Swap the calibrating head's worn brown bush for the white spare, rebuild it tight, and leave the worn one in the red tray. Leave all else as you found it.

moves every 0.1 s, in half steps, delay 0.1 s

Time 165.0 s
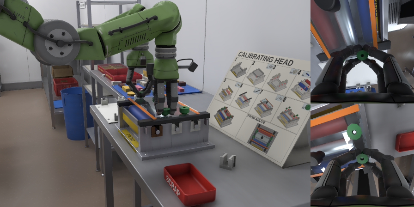C516 R505567465500600500527500404002t519491645i518509646m482508645r482491645e441516423 L484567516499600500404499474001t519509645i518491645m482491646r482508646e412528506

R498498498500388500500t499505498i500490496m500493497r500509496 L500498498500388500500m500506497
R498498498500412500500t500502499i500495498m500497499r500504498 L500498498500412500500t500498499i500502499m500503498r500498499
R498498498502458500500t500499500i500501500m500501500r500499500 L498498498500458500500t500500501i500500501m500500501r500500501
R498498498500516500500t500498500r500498500 L498498498500514500500t500501500i500499500m500499500r500501500
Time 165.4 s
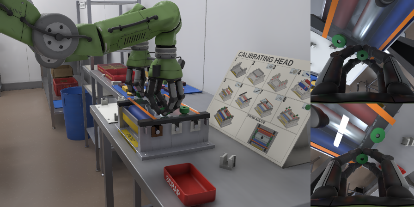C516 R505567465500600500583500444001t519492645i518509646m482508645r482491645e441512422 L484567516499600500444499417001t519509645i518491645m482491646r482508646e413531507

R498498498500570500500t500498500i500502500m500502500r500498500 L498498498500570500500t500502500i500498500m500498500r500502500
R498498498500602500500t500498500i500502500m500502500r500497500 L500498498500604500500t500503500i500498500m500497500r500502500
R498498498500612500500t500497500i500503500m500503500r500496500 L500498498500614498500t500503500i500498500m500496500r500503500
R498500498500614500500t500494500i500507500m500507500r500494501 L498498498500614498500t500505500i500494500m500492500r500506499
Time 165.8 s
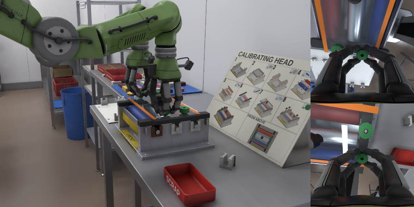C516 R505567465500600500541500409007t519488646i518511646m482511646r482489645e441514422 L484567516499600500409499459007t519511646i518488646m482489646r482512646e412530506

R498500498500614500500i500508500r500493501 L498498498500612500500t500505501m500491501r500507500
R500498498500614500500t499496501i500505501m500505501r500496502 L498500498500612500500t499505501i500496501m500494501r500505501
R498498500500612500500r500498501 L498500500500612500500i500498501m500498501r500502501
R498498500500612500500 L498498500500612500500m500501500
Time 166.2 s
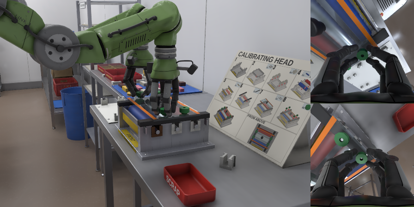C516 R505567465500600501457501410020t519482646i518518646m482517646r482482646e441518423 L484567516500600500410500543018t519517646i518483646m482481647r482518647e411527506

R498500500498612500500 L498498500500612500500
R498500500498612500500 L498500500500612500500
R498500500500612500500 L498500498498612500500
R498498498500612500500 L498498498500614500500
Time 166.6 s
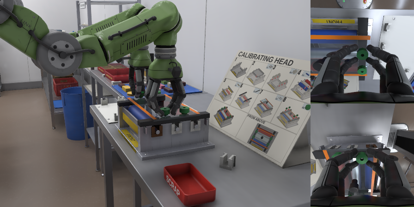C516 R505567465500600500404500473020t518482647i518518647m482518647r482482646e442522423 L484567516500600500474500596019t518518647i518482647m482482647r482518647e411524506

R498498498500612500500 L498498500500612498500
R498498498500614500500 L498498498500612500500
R498498500500612500500 L498498498500612500500
R498500500500612502500 L498498500500612500500
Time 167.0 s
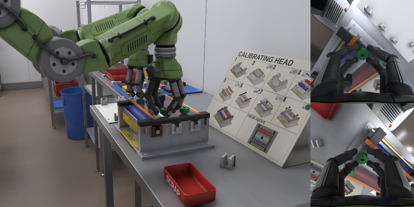C516 R505567465500600500417500556020t518482647i518518647m482518647r482482646e443525424 L484567516499600500556500583019t518518647i518482647m482482647r482518647e410521506

R498500500500612500500 L498500500500612500500
R500498498500612500500 L498500498500614498500
R498498498500612500500 L498498498500614498500
R498500498500612500500 L498498500500612500500
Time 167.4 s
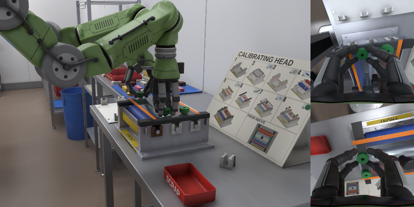C516 R505567465500600500488500599020t518482647i518518647m482518647r482482646e444528424 L484567516500600500599500511019t518518647i518482647m482482647r482518647e409518506

R498500500500612500500 L498498500500612500500
R498498500500612500500 L498498498498612500500
R498498500500612500500 L498500500498612500500
R498498498500612500500 L498500500500612498500
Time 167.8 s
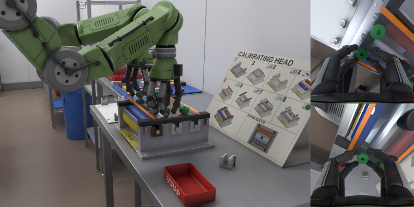C516 R505567465500600500567500574020t518482647i518518647m482518647r482482646e444531425 L484567516499600500573501432019t518518647i518482647m482482647r482518647e409514506

R498498498500612500500 L498498498500612498500
R498498500500614500500t500505500i500494500m500495500r500505500 L498498498500612500500t500495500i500505500m500505500r500495500
R498500498500612500500 L498498500500612500500e500466500
R498498498502586500500t500505500i500494500m500495500r500505500 L498498500500588500500t500495500i500505500m500505500r500495500
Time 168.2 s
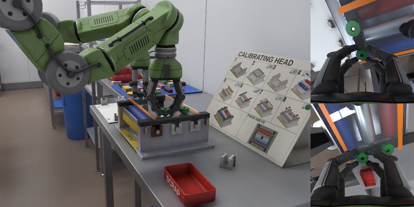C516 R505567465500600500600500497015t518485647i518516647m482516647r482484647e445532425 L484567516499600500497500400015t518515647i518484647m482484647r482516647e408511506

R498498500502542500500t500502499i500497499m500498499r500501499 L498498498498542500500t500499499i500503499m500502499r500497499
Rt500506498i500492497m500493497r500507497 Lt500495498i500508497m500508497r500492497
Rt500509496i500487494m500488495r500512495 Lt500499499i500502499m500502499r500498499
Rt500506498i500491497m500492498r500508498 Lt500496499i500507498m500507498r500494498
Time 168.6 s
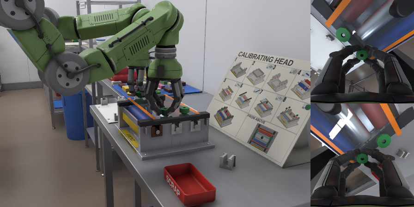C516 R505567465500600501595500468005t518489646i518510646m482510645r482490645e445533425 L484567516499600500468499405005t518511645i518489646m482489645r482510645e408507506

R498494498500474500500i500495498m500495499r500503500 L498494498500474498500t500493497i500512495m500511495r500489495
R498494498500428500500t500505498i500493497m500494497r500504498e498482498 L498494498502428498500t500492497m500512495r500488495
R498496498500398498500t500506498i500490496m500493497r500507497e493472497 L498496498502398500500t500495498i500509496m500510496r500491496
R498494498500388498500t500506497i500489495m500492496r500509496 L498494498500388500500t500495498m500510496
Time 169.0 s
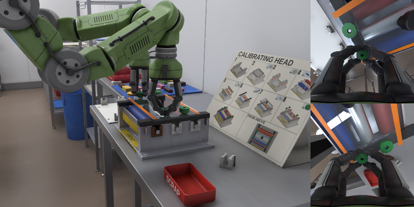C516 R505567465499600500600501504003t519491646i518509646m482508645r482492645e445531425 L484567516500600500503500400000t518509645i518492645m482491645r482508645e408508506

R498494498502388500500t500507497i500488495m500491496r500510496 L498494498500386500500t500494497i500510495m500512495r500490495
R498496498502388500500i500487494 L498496498500388500500t500492497i500512494m500513494r500489495
R498496498500388498500 L498496498502388500500
R496494499500388498500t499505497i500489494m500492496r500508496 L498494498502386500500t500493497
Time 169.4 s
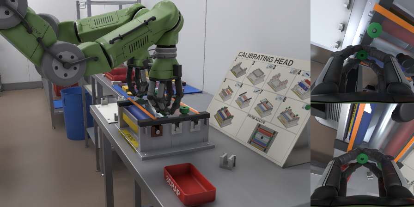C516 R505567465500600500563500578001t519492645i518509646m482507645r482493644e443527424 L484567516500600499578500437000t519508645i518492645m482492645r482508645e408512506

R496494499500386500500t499505498i500490496m500493497r500507497 L498494498500386500500
R496496499500386500500t499504498 L498496498500388500500i500511495m500511495
R496496499500388500500t500505497i500489495r500508496e498478498 L498494498500388500500t500494497i500510495
R496496499500388500500 L497494496500388500500m500510495r500490495
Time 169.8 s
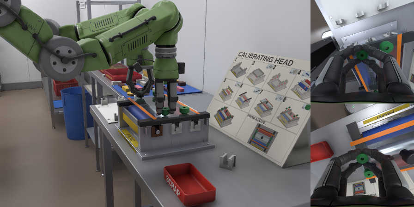C516 R505567465500600500481500598001t518491645i518509646m482508645r482493645e442524424 L484567516500600500598500518000t519508645i518493645m482492645r482507645e408516506

R497496496500388500500t500505498i500490496r500507497 L500496498500388502500t499495498r500491496
R497496496500388500500t500506498i500489495m500491496r500509496 L498496498500386502500
R497496496500388500500t499507497i500487494m500489495r500511495 L498494498502386500500
R497496496500388500500 L499494496502388500500
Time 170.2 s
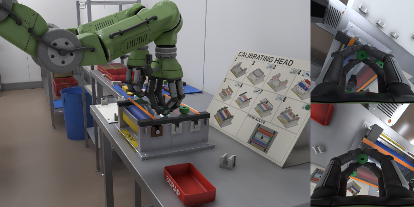C516 R505567465500600500413500550001t519491645i518509646m482508645r482493645e442520423 L484567516500600499550501586000t519508645i518493645m482491645r482507645e409520506

R497496496500388500500i500488495m500491496r500509496 L500496498500388500500
R497496496502386500500t500505498i500490495m500492496r500508496 L498496498500388500500i500508496m500509496
R497496496502386498500m500494497r500507497 L498494498500388502500i500509496m500510496r500490496
R497496496500388498500t500504498i500491496 L500496498500386500500r500491496
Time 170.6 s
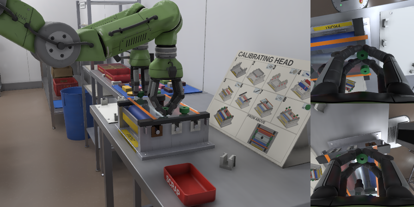C516 R505567465500600501406500467001t519491645i518508645m482507645r482493645e441517423 L484567516500600500468500595000t519508645i518493645m482491645r482507645e410523506

R497496496500388498500 L498496498500386500500
R498496498500388500500i500492496m500495497 L498496498500388500500i500508497
R500496498500388500500t499505498 L498496498500388500500t500495498i500507497m500509497r500492497
R500496498500386500500i501491495m501494497r501508496 L498496498500388500500m500508497r500493497
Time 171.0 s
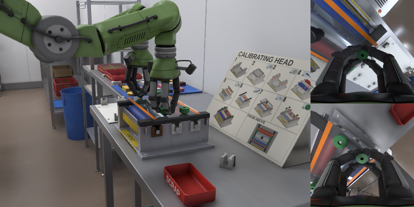C516 R505567465500600500463500407001t519491645i518508645m482507645r482492645e441513422 L484566516500600500407500537000t519508645i518494645m482491645r482508645e411526506

R498496498502388500500t499506498i501489495m501492497r501509496 L498496498500388500500t500496498i500506497m500507497e504498501
R498496498502388500500t500507497m501491496r501510495 L498496498500388502500t499497499i500505498m500506498r500494498
R498494498500388498500i501488494 L497496496500386500500t499498499i500503498m500505498r500496498
R498496498500388498500t499506497m501492496 L497496496500386500500m500505498
